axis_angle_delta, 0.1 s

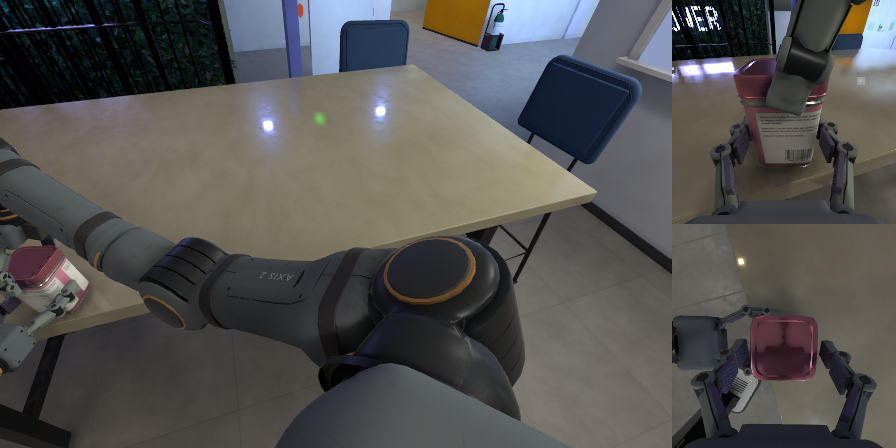R 730 -127 105, 29 17 -94, 49 -87 -1, 92. L 727 -117 48, 50 -86 -14, -87 -50 -1, 73. Camera 94 -73 550, 33 -63 -70, -89 -46 0

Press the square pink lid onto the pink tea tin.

right position: 0.0 0.0 0.1; rotation: -0.87 0.49 0.09 0.1; gripper: 9.6
left position: 0.0 0.0 0.0; rotation: -0.77 -0.61 0.17 0.1; gripper: 6.3
